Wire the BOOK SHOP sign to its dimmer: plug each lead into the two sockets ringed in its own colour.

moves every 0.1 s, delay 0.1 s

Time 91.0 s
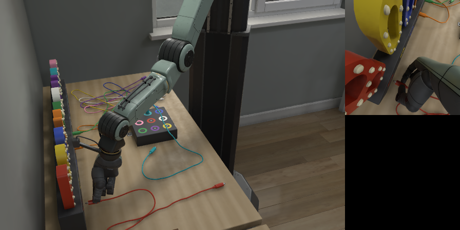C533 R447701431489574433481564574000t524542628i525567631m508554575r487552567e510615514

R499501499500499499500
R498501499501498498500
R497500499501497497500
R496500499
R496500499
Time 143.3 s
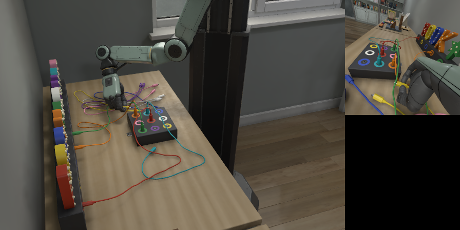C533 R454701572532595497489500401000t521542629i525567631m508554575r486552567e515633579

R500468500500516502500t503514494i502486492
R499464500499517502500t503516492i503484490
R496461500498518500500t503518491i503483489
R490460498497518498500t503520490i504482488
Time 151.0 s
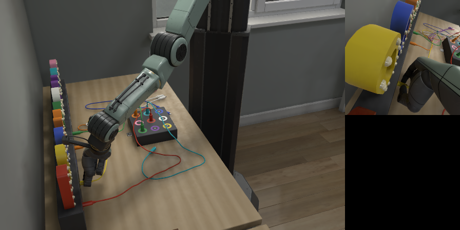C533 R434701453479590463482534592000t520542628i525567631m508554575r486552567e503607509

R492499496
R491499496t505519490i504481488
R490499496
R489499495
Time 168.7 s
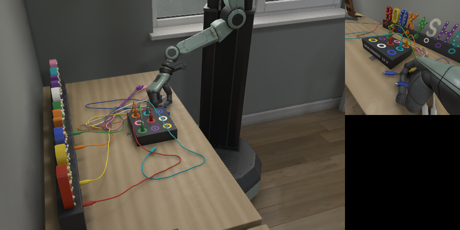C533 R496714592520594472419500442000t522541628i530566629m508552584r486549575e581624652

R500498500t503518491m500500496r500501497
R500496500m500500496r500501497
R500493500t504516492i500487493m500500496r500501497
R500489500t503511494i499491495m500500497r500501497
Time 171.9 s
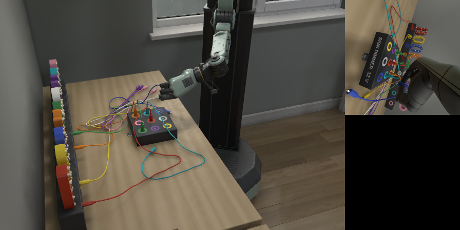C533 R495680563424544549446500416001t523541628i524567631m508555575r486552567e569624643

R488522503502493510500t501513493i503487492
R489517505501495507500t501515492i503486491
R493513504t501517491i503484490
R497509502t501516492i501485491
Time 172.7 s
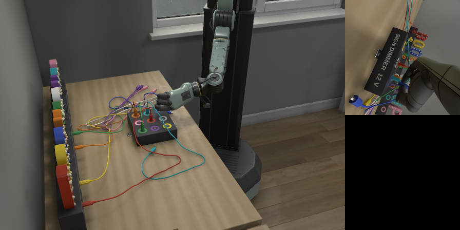C533 R490690564415531543454496411001t523541628i525567631m508555575r486552567e568624639

hold
hold
hold
R500504500
R500508500500500501500
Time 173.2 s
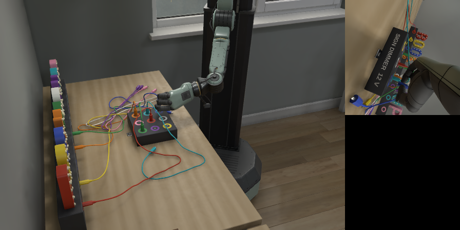C533 R490690564415531543454496411001t524541628i525567631m508555575r486552567e568624639

R500508500
R500505500501500501500
R500504500
R500504500
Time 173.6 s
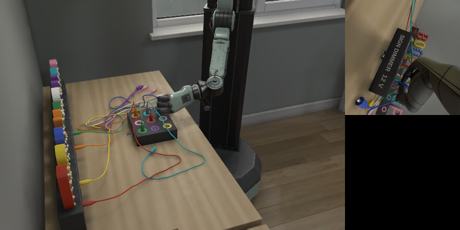C533 R490693564415530543454496411001t524541628i525567631m508555575r486552567e567624636

R500503500
R500503500
R500503500
R500504500t501510495i501491495
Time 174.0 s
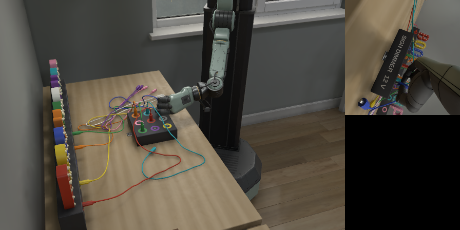C533 R490694564415530543454496411001t523541628i525567631m508555575r486552567e567623635

R500505500t502512495i502489494
R500505501t503513494i502487493
R500505501t504515493i503486492
R500506501t505517491i503484490
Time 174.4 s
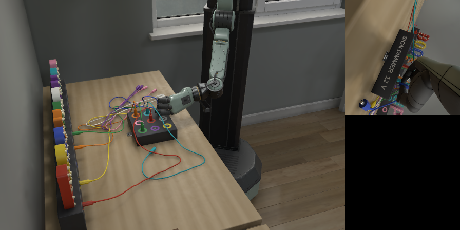C533 R490695564415530543454496411000t521541628i524567631m508555575r486552567e567623634

Rt505519490i504483489
hold
hold
hold
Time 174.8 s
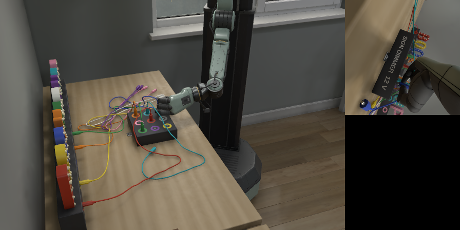C533 R490695564415530543454496411000t520542628i525567631m508555575r486552567e567623634

R500501501
R500498501
R500495500
R500494500
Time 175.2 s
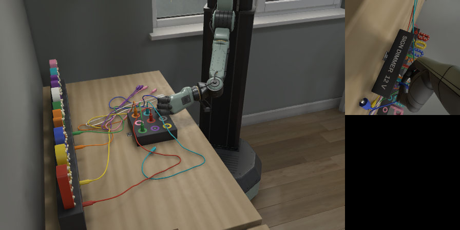C533 R490695564415530543454496411000t522542628i525567631m508555575r486552567e567623635

R500495500t504514492i503486492
R500497501t503510495i502490495m500500499r500500499
R500498500t502508496i501492496
Rr500500501
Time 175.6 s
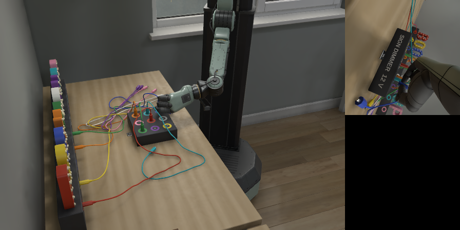C533 R490693564415530543454496411000t524542628i525567631m508555575r486552566e567624636

Rm500499501r500500501
hold
hold
R502502501503500499500
R504504501506500497500
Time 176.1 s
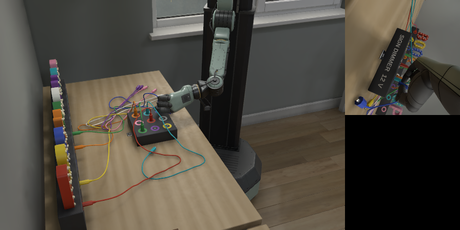C533 R490693564415530543454496411000t524542628i524567631m508554575r486552567e567624636

R503504500507500497500
R501504499506500498500
R500504500
R500503500
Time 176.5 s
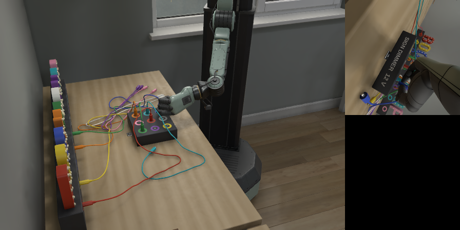C533 R491694564416529546454506411000t524542628i524567631m508554575r486552567e567623635

R500503500i502491495
R499504500t502511495i502489494
R499505501t503513494i503487493
R500506501t503515493i503486492
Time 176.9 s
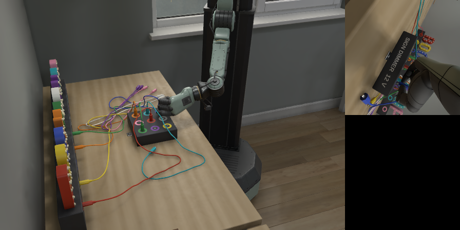C533 R491695564416529546454506411000t522542628i525567631m508554575r486552567e567623634

R500507501t504516492i503484490
R500507502t505518490i501482488
hold
Ri504483490
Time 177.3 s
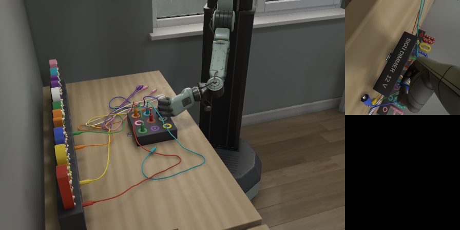C533 R491695564416529546454506412000t520542628i525567631m508554575r486552567e567623633

hold
hold
R500501502
R500498502
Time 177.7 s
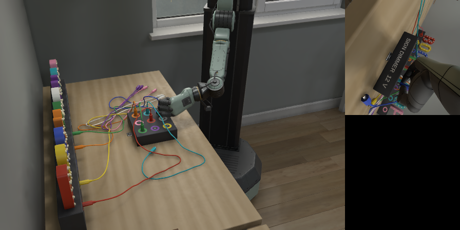C533 R491695564416529546454506411000t520542628i525567631m508554575r486552567e567623633

R499496501
R499494500
R500494500500500500500t504515493i503487492
Rt504510495i502491495m500501499r500500499
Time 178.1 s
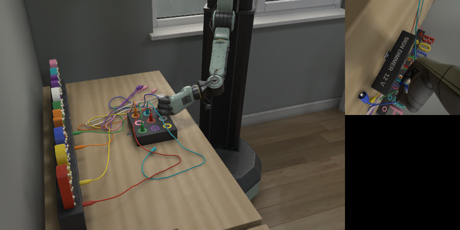C533 R491693564416529546454506411000t523542628i525567631m508554575r486552567e567623635

R500499500t503508496i501493496
hold
Rm500500501r500500501
hold
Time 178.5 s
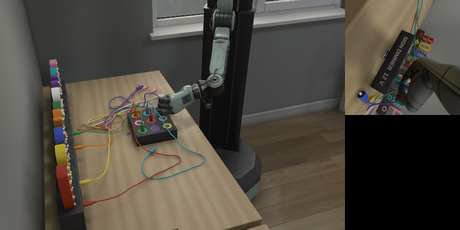C533 R491693564416529546454507411000t524541628i525567631m508555574r486552566e567624636

hold
R496502500502500499500
R493504500504500499500
R494504499504500499500
R498503499503500499500
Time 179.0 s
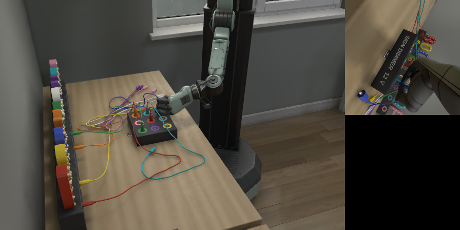C533 R490694564416528547454510412000t524541628i525567631m508555575r486552567e567623635

R500503499
R500503500
R500503501t502510496i502491495
R500504501t502511495i502490494
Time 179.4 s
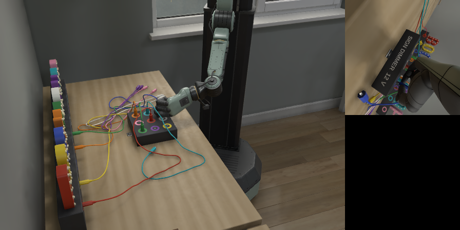C533 R489695564416528547454512412000t524541628i525567631m508555575r486552567e566623633

R500505501t503513494i503488493
R500506501t503515493i503486492
R500507502t504517492i502484490
Rt504519490i502483489
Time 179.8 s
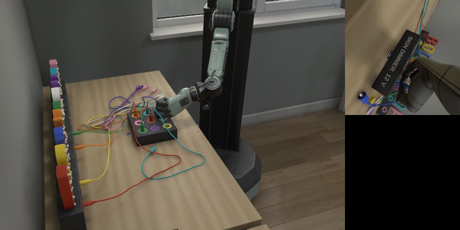C533 R489696564417528547454512412000t523542628i526567631m508555576r486552567e566623632

R499504501i503483490
hold
hold
R499505502
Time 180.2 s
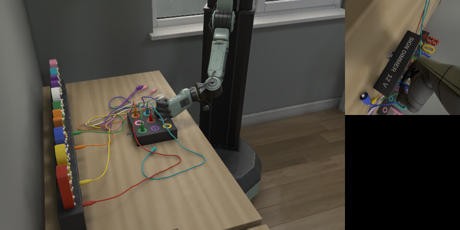C533 R489696564416528547454512412000t522542628i525567631m508555576r486552567e566623632

R500506503
R500507503
R500508504
R500508504
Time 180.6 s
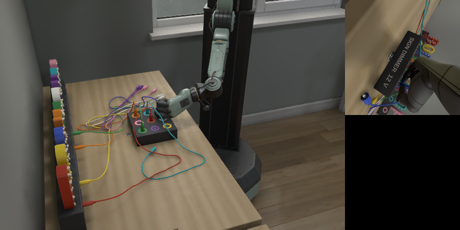C533 R489697564416528547454512412000t521542628i525567631m508555576r486552567e566623632

R500509504t504518491i504483489
R500510504
R500511504
R499511504
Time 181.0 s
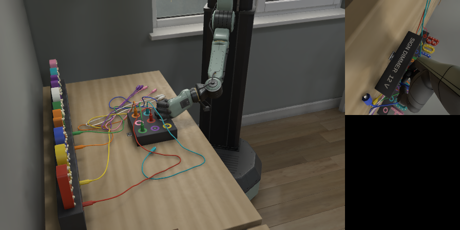C533 R490697564416528547454511412000t519542628i525567631m508555576r486552567e566623631

R499512504501500499500
R499513504
R499513504
R499513504
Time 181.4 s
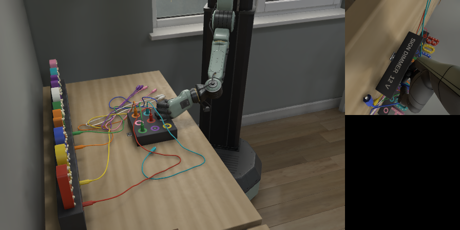C533 R490698564416529547454511412000t518542627i525567631m508555576r486552567e566623630

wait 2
R499513503
R499514503
R500514504
R501514505
R500515507
R499515508
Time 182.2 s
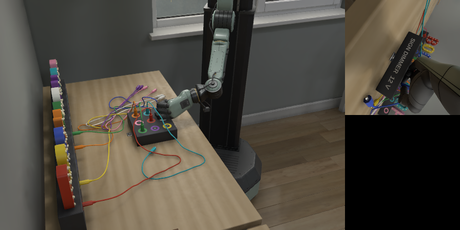C533 R490698564416529547454510412000t517542627i525567631m508555576r486552567e566623630

R498515507
R497516506
hold
R499516505
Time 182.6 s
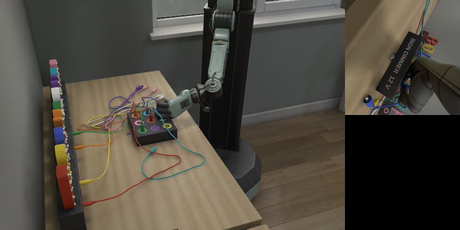C533 R490698564416529547454510412000t517542627i525567631m508555576r486552567e566623630

hold
hold
R499509506t504509496i502491495
R499503506t500500501i500499500
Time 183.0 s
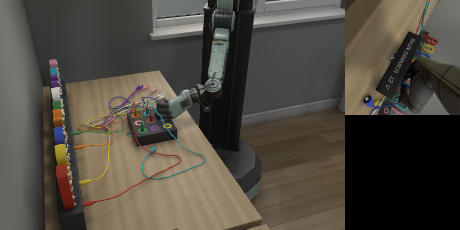C533 R490698564416529547454510412000t517542627i525567631m508555576r486552567e566623630

R499502505t500499500i500499500
R499502505t500498500i500501500
R499502504
R501502503t500499500i500501500
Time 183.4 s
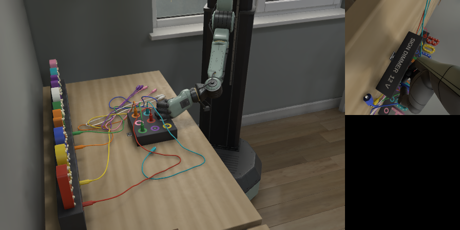C533 R490698564417529547454512412002t517540627i524568631m508555576r486552567e566623633

R504501500t500495500i500504500m500500501r500500501
R507499498t502493501i499509499m500499506r500498505
R510493495t503496501i499509499m500498509r500497508
R513487493t504499501i499507499m500498509r500497508
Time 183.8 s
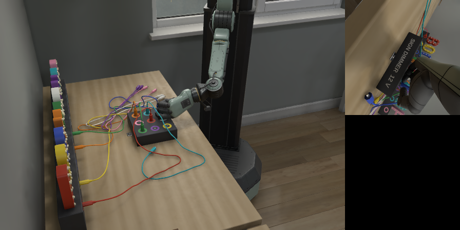C533 R491697564417529547454512412009t518536627i524574630m508554577r486552569e567623632

R513483494t503501501i500501501m500500507r500499506
R511483495i500498501m500500505r500499504
R507487496r500500503
R504492497
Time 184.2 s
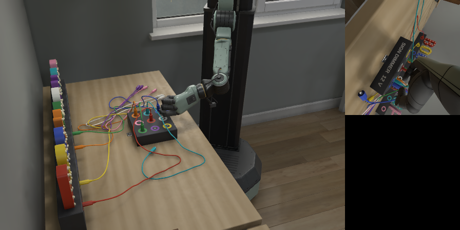C533 R497691562417529547454513412012t522535629i523579631m508553588r486549578e568623635

Rr500500501
hold
hold
hold
R498501500499501500500
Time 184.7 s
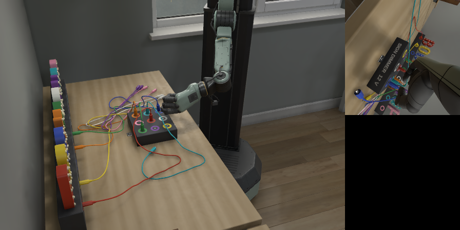C533 R498689561417528547454513412011t522535629i523578631m508552589r486548580e568623635

R497502501497501499500
R498502501494500498500
R498501502492500497500
R499500501491501496500
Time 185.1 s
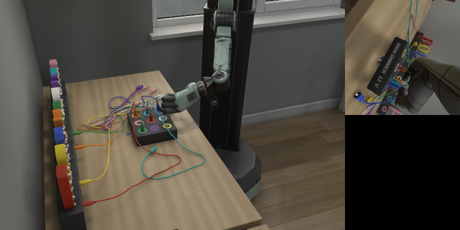C533 R497689561418533546454508412011t522535629i523578631m508552589r486548580e568624636

R499500501492501496500
R499501501494500498500
R498502501496500499500
hold
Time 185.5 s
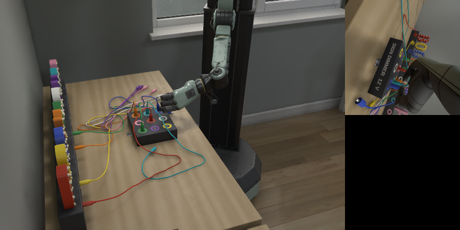C533 R496690561420542543453500412011t522535629i523578631m508552589r486548580e569624640

R499501500
hold
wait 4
R499501500
R498502501
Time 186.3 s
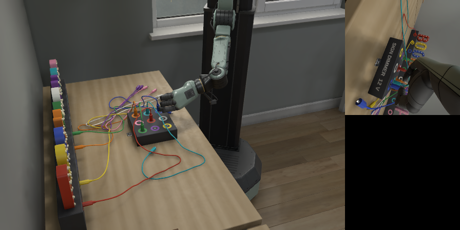C533 R496690561420542543453500412011t522535629i523578631m508552589r486548580e569624641

R497504502
R496505502
R494506503
R492507504
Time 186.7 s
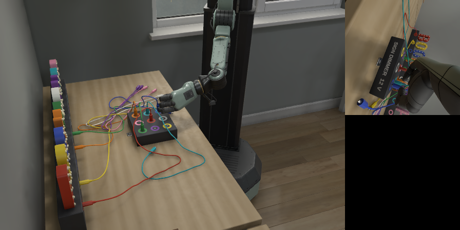C533 R495692562420542543453500412011t522535629i523578631m508552589r486548580e568624640

R492505504
R493502503
R495502503
R497501502
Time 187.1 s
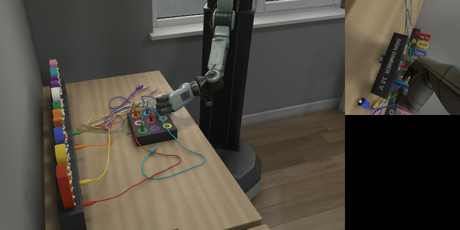C533 R491694564420542543453500412011t522535629i523578631m508552589r486548580e568624640

R498500501
R498500501
hold
hold
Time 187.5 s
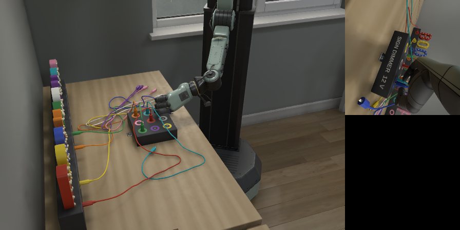C533 R490694564420542543453500412011t522535629i523578631m508552589r486548580e568624640

hold
Rt500503500i500496500
Rt500504500i501494500
hold
Ri501494500
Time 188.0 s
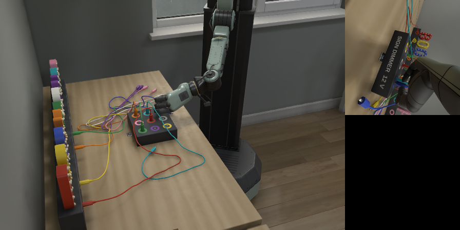C533 R490694564420542543453500412006t522538629i524573631m508552589r486548580e568624640

Rt500502500i500494500
Ri500494500
Rt500503500i500500499
Rt500500499i500498499
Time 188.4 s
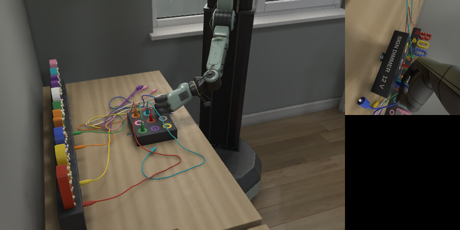C533 R490694564420542543453500412001t522540629i524568632m508552589r486548580e568624640

Rt501506497i502492496m500500499r500500498
Rt502513493i503485492m500500496r500500496
Rt503518491i504482489
Rt502516491i503484490m500500496r500500496
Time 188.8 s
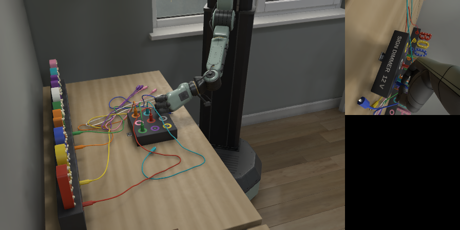C533 R490694564420542543453500412000t522541629i525567631m508553587r486549577e568624640

R500500499t502513494i503487493m500500496r500500497
R500500499500499501500t501509496i502491495m500500496r500500497
R500501500500499502500t501509496i501490495m500500496r500501497
R501502501t501511495i499488493m500500496r500501497
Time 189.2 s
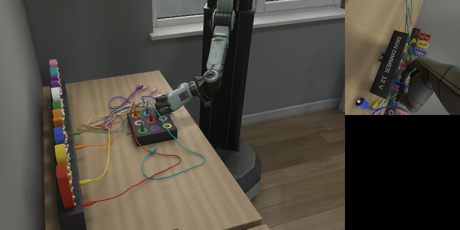C533 R490694564419541542454499411000t522541629i527567631m508553582r486549573e568624640

Rt502513494i501486492r500501497
R500501500t503515492i503484490m500500497r500501497
R499502499t503514493i503485491m500501497r500501497
Rt503511494i503488493r500501498
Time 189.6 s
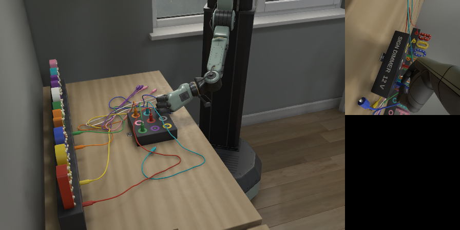C533 R490694564419541542454499411000t521541629i524567632m508553577r486550569e568624640

R500502500t503513493i503486491r500502499
Rt503515492i501484490
Rt504517492i502483489
Rt505518490i503481487
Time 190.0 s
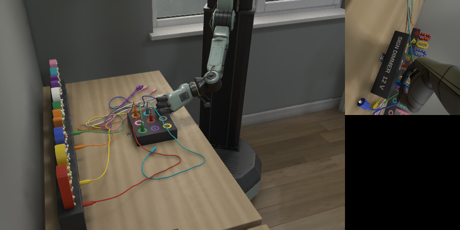C533 R490694564419541542454499411000t521541628i526567632m508554576r486552567e568624639

hold
R500503500
R500504500
R500506501
